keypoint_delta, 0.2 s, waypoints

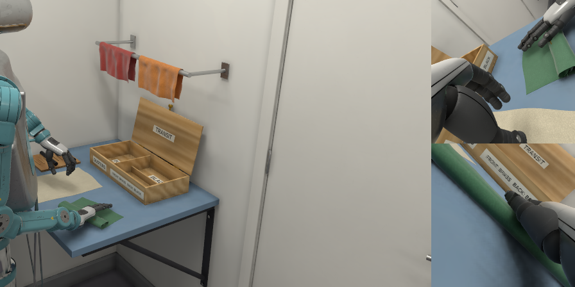R -364 914 1420, 19 91 38, 42 -42 80, 30, tips 56 103 75, 26 143 97, 4 154 102. L -527 787 1610, 14 99 -2, -98 14 17, 44, tips 15 -17 124, 21 -76 125, 4 -77 126. Base. Camera 1675, 3 36 93, 100 -9 0

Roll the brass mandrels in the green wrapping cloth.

R507504509498502492502499500t500499501i500500500m500499501 L500500501496501500505500498t500500500i500500500m500500500 B500500500
